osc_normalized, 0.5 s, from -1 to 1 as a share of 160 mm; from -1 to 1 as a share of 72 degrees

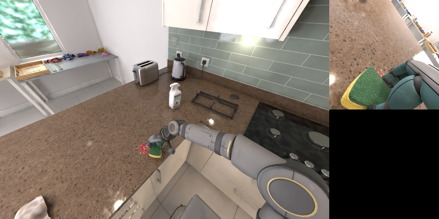R 175 456 71, 0 0 -100, -50 86 0, 34, tips 12 11 105, 18 57 106, 3 57 106. Base. Head 44 43. Camera -1 217 619, 53 51 -68, 70 -72 0

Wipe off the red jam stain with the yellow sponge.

[-0.091, 0.151, -0.237, 0.000, 0.000, 0.000, 0.53, 0.000, 0.000, 0.000, 0.000, 0.000, 0.000, 0.000, 0.000, 0.000, 0.000, 0.000, 0.000, 0.000, 0.000]
